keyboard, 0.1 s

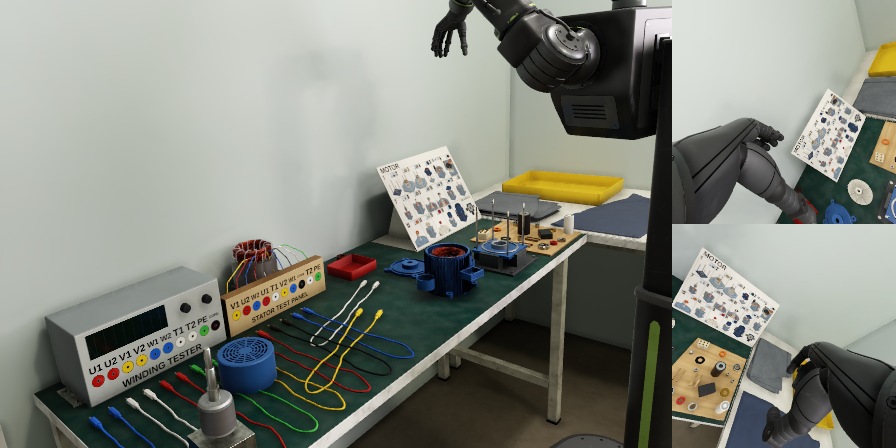R 740 204 1656, 0 100 3, -47 -2 88, 31, tips 13 9 93, 13 69 93, 5 37 63, -9 33 56, -18 32 50. L 322 20 1565, 0 100 -1, 39 -1 -92, 81, tips 13 10 103, 18 -89 104, 3 -90 105, -11 -90 102, -24 -88 86. Base. Camera 627, -2 29 96, 100 8 0

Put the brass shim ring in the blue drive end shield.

R> a2 f23 w2 i1 e1 x9 thumb -1 -13 -2 index -2 14 2 middle 0 0 1 ring 0 1 2 little 0 -1 2 L> a14 f15 s12 e2
